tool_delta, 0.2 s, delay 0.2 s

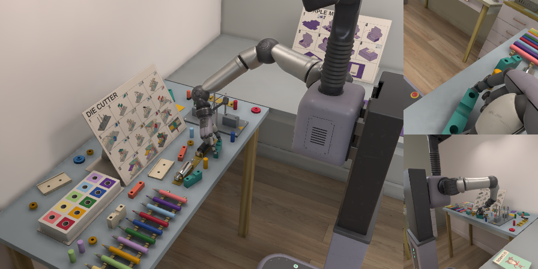R 61 973 1265, 44 89 -11, -26 1 -97, 45, tips 13 0 105, 12 78 105, 5 37 55, -9 34 49. Base. Camera 1007, 0 59 81, 100 0 0

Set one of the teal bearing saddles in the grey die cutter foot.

R525481442489500521485t501520500i501479500m500501498r500501499 B500500500
